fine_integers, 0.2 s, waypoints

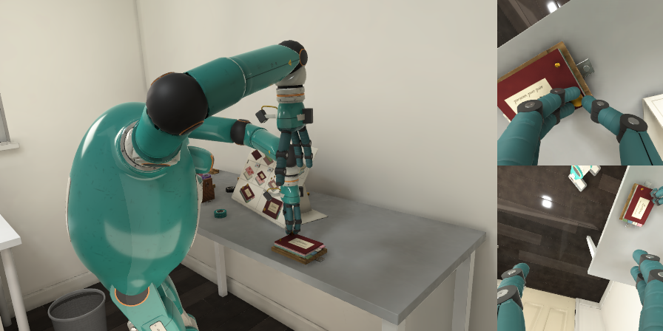R 310 -384 325, 1 0 -100, 68 73 1, 126, tips 0 -75 146, 12 74 147, -12 74 147. L 411 -92 52, -1 0 -100, 8 100 0, 5, tips 0 11 145, 12 -8 146, -12 -14 147. Base. Camera 9 -1142 539, 25 94 -24, 96 -27 -6
31030,-38426,32520,11541,29184,84,12610,0,-7490,14558,1152,7366,14673,-1151,7366,14673,41059,-9190,5241,-1239,-31321,-69,461,0,1052,14533,1152,-813,14649,-1151,-1425,14663,0,0,0

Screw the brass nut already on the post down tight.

31053,-38401,32532,11540,29183,84,12610,0,-7487,14560,1151,7360,14675,-1152,7360,14675,41080,-9204,5219,-1240,-31324,-60,0,0,-686,13728,1151,487,14049,-1151,-25,14163,-1,4,-1
